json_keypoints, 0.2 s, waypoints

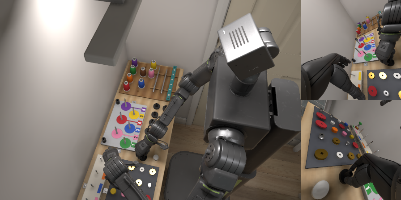R 365 80 23, -1 0 -100, 72 69 -1, 5, tips 13 27 105, 13 52 105, 5 36 62, -8 34 55, -18 33 50. L 452 189 196, 0 0 -100, -57 82 0, 81, tips 13 10 103, 18 -89 104, 3 -89 105, -11 -90 102, -24 -88 86. Base. Camera 236 504 1201, 12 -54 -83, -98 -21 0
{"right": {"points": [365.5, 80.3, 142.7, 355.9, 71.2, 22.8, 373.9, 88.5, 22.7], "thumb": [12.7, 26.7, 104.7], "index": [12.9, 52.1, 105.4], "middle": [5.3, 36.4, 62.5], "ring": [-8.2, 33.8, 55.3], "little": [-18.1, 33.1, 50.1]}, "left": {"points": [452.0, 189.0, 315.8, 422.7, 230.3, 196.0, 480.5, 147.9, 195.7], "thumb": [12.6, 10.3, 103.3], "index": [17.7, -89.0, 104.3], "middle": [3.3, -89.5, 105.3], "ring": [-10.6, -90.1, 102.1], "little": [-23.7, -87.8, 85.8]}, "base": [0.0, 0.0, 0.000]}

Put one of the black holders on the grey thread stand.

{"right": {"points": [369.0, 78.6, 156.1, 360.9, 71.1, 36.2, 375.8, 85.4, 36.1], "thumb": [13.7, 38.7, 100.7], "index": [14.9, 40.1, 101.4], "middle": [5.3, 36.3, 59.5], "ring": [-8.2, 33.8, 52.4], "little": [-17.2, 33.1, 48.2]}, "left": {"points": [452.1, 189.1, 315.8, 422.8, 230.4, 196.0, 480.6, 148.1, 195.6]}}
